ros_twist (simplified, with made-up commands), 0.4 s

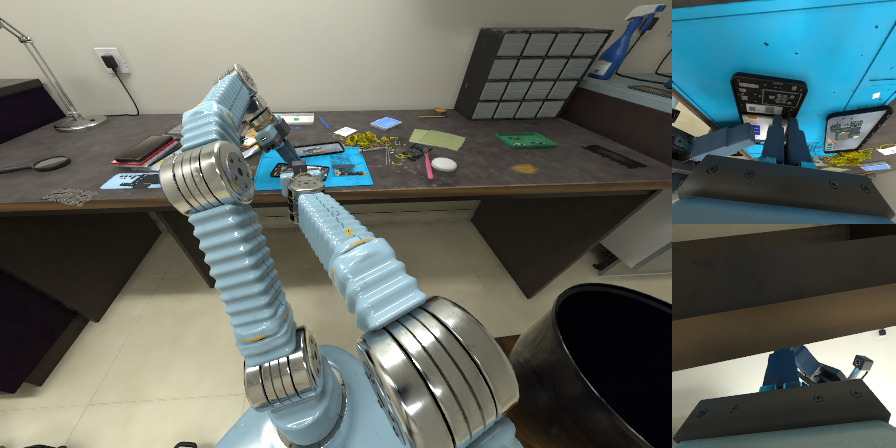R 374 500 25, 56 79 -26, -81 58 0, 0. L 403 550 25, 35 -36 -86, 83 55 10, 9. Camera 32 57 347, 54 48 -69, 67 -75 0

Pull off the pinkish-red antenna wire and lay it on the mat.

right_twist: {linear: {x: 0.000, y: 0.000, z: 0.000}, angular: {x: 0.00, y: 0.00, z: 0.00}}
right_gripper: {position: 0.000}
left_twist: {linear: {x: -0.010, y: -0.004, z: 0.001}, angular: {x: -0.12, y: 0.18, z: 0.01}}
left_gripper: {position: 0.009}
